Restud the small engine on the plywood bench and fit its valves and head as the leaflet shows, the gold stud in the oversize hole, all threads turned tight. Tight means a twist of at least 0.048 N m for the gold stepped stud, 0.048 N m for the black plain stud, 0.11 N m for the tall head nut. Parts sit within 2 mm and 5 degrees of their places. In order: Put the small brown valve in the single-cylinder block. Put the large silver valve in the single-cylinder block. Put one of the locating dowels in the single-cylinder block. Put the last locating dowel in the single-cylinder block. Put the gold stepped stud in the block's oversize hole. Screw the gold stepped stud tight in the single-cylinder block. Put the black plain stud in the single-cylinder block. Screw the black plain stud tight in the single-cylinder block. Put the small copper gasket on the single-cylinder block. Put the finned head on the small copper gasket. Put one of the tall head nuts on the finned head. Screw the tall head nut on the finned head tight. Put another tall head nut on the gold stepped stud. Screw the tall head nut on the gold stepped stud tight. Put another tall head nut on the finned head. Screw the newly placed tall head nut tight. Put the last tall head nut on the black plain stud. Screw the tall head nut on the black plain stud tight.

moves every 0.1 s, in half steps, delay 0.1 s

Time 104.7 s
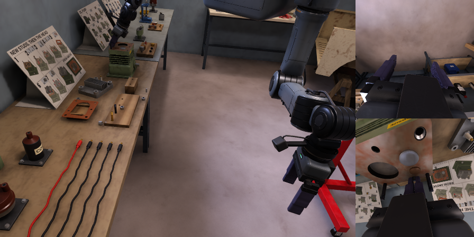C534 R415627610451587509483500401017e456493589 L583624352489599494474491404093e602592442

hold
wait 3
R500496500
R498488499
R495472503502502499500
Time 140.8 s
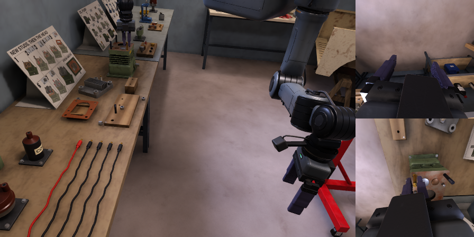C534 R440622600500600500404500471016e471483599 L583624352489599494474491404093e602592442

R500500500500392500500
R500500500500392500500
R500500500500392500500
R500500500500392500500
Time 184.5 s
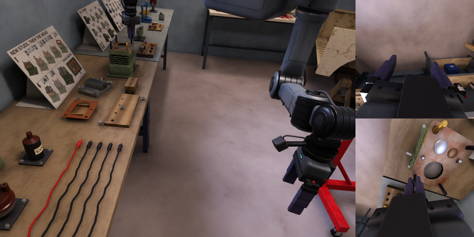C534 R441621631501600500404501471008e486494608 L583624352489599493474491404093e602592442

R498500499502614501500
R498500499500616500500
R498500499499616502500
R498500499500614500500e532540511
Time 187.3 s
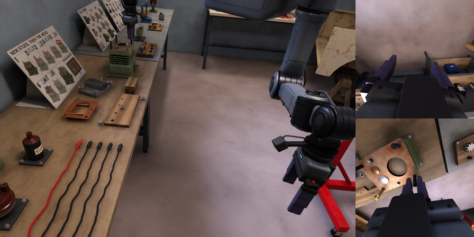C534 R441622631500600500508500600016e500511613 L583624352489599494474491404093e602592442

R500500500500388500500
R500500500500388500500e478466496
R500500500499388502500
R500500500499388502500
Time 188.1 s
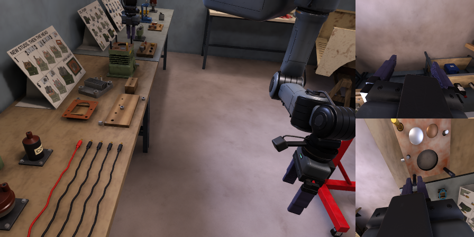C534 R441621631501600500400501490016e487495609 L582624352489599494474491404093e602592442

R500500500499388502500
R500500500500388500500
R500500500500388500500
R498500499499388502500e472484482
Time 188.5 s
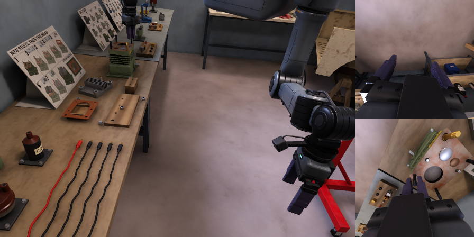C534 R441621631501600500443500417016e479490605 L582624352489599494474491404093e602592442

R500500500499388502500
R502500501500388500500
R500500500500388500500e472490482
R498500499500396500484
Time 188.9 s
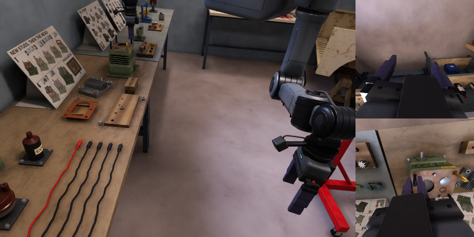C534 R441621631500600500527500404016e472487600 L582624352489599493474491404093e602592442

R499500502500438500500
R500500500500480500500
hold
hold
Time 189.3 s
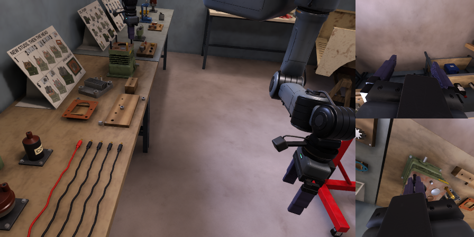C534 R441622631501600500553500415008e470487599 L583624352489599493474491404093e602592442

hold
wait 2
R499500502500548500500
R499500502500596500500
R499500502502610501500e536508522
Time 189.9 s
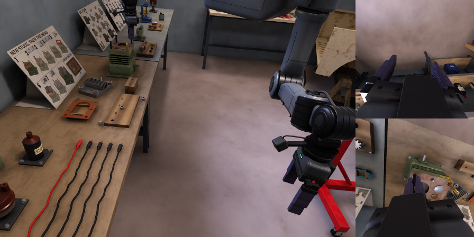C534 R441622631501600500519500402008e472487601 L583624352489599493474491404093e602592442

R500500500502610501500
R500500500499610502500
R500500500500610500500
R500500500500610500500e536520520
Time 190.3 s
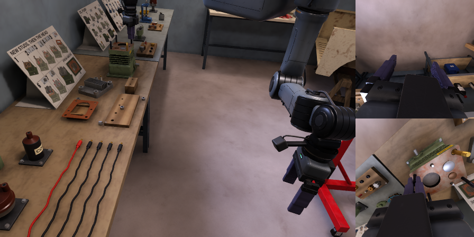C534 R441622631501600500438500421008e480490605 L583624352489599493474491404093e602592442

R498500499500612500500
R498500499500612500500
R498500499500610500500
R498500499500610500500e537528516
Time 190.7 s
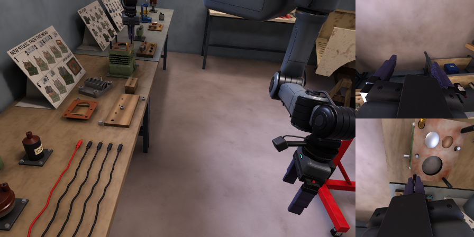C534 R441622631501600500400501496008e487496609 L583624352489599493474491404093e602592442

R498500499502610501500
R498500499500610500500
R498500499499610502500
R496500499500610500500e530540510
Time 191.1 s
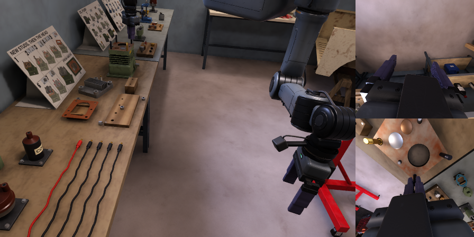C534 R442622631500600500432500573008e495503612 L583624352489599493474491404093e602592442

R496500499500612500500
R496500499499610502500
R496500501499610502500
R496500501499610502500
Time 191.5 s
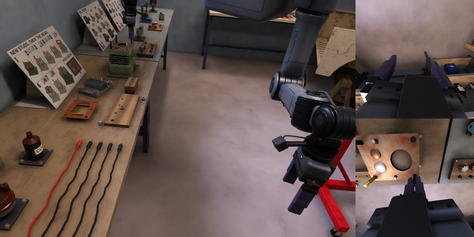C534 R442622631501600500511500599008e500511613 L583624352489599493474491404093e602593441

R496500501501610502500
R496500501501610502500e519546499
R496500501499612502500
R496500501499612502500
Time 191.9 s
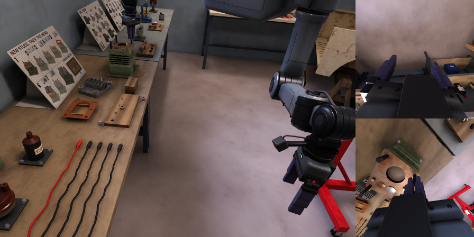C534 R442622631500600500583500556008e505521613 L583624352489599493474491404093e602592442

R498500501501602502510
R498500501501562502508
R498498501500520500500
hold
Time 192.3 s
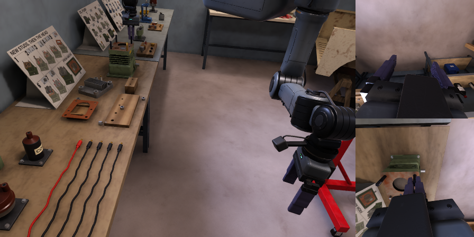C534 R441622631500600500600500510017e506525612 L583624352489599493474491404093e602592442

R498500501500492500500
R502502501500452500500
R500500500499408502500
R500498500499390502500
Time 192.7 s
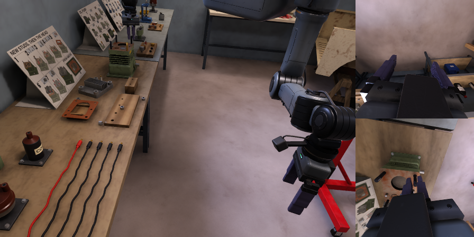C534 R441622631500600500589500545016e505521613 L583624352489599493474491404093e602592442

R500500500500388500500e491466502
R500500500500388500500
R500500500500388500500
R500500500500388500500
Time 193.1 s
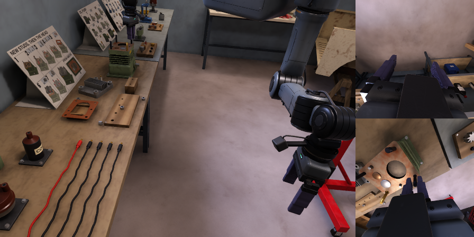C534 R441622631500600500523500597016e501513613 L583624352489599494474491404093e602592442

R500500500500388500500
R500500500500388500500
R500500500500388500500e476464496
R500498500500388500500
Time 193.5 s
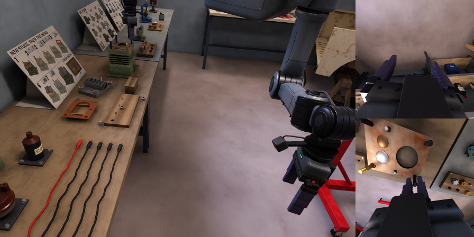C534 R441622631500600500440501580016e496504612 L582624352489599494474491404093e602592442

R500500500500388500500
R500500500500388500500
R500500500499388502500e474470489
R500500500499388502500
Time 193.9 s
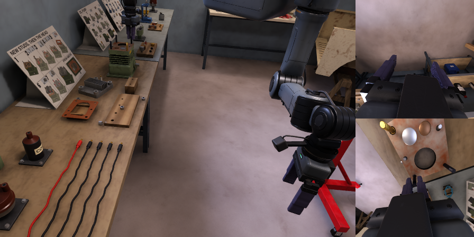C534 R441622631500600500400500505016e489497610 L582624352489599494474491404093e602592442

R500500500500388500500
R500500500500388500500
R499498502500388500500e471480484
R499498502500388500500
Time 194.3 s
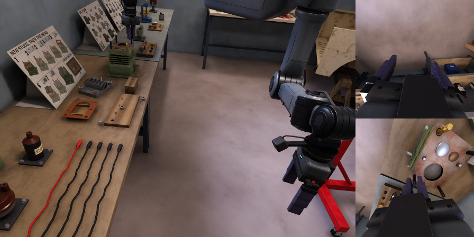C534 R441622631501600500432500427016e481491606 L582624352489599494474491404093e602592442

R500500500499388502500
R501500498500388500500
R500500500500388500500e472490482
R498500499500388500500
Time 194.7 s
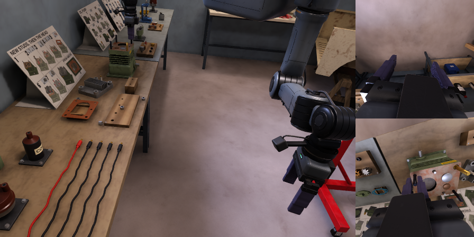C534 R441622631501600500512500401016e474488601 L582624352489599493474491404093e602592442

R500500500500396500484
R500500500500436500500
R500500500
hold
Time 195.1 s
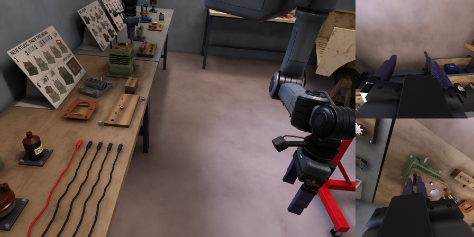C534 R441622631500600501559500419009e470487598 L583624352489599493474491404093e602592442

hold
R499500502500500500500
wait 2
R499500502500548500500
R499500502500596500500e530508520
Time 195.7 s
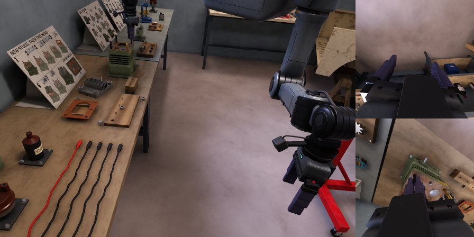C534 R441622631500600500554500416008e470487599 L583624352489599493474491404093e602592442

R499500502500610500500
R502500501500610500500
R500500500500610500500
R500500500500610500500e536518522
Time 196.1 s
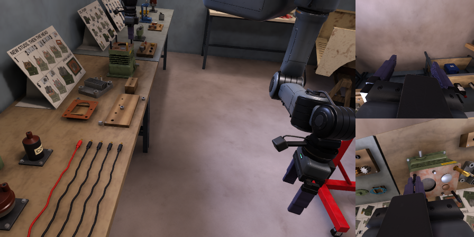C534 R441622631501600500473500404008e477489604 L582624352489599494474491404093e602592442

R500500500500612500500
R501500498500612500500
R501500498500610500500
R499500498500610500500
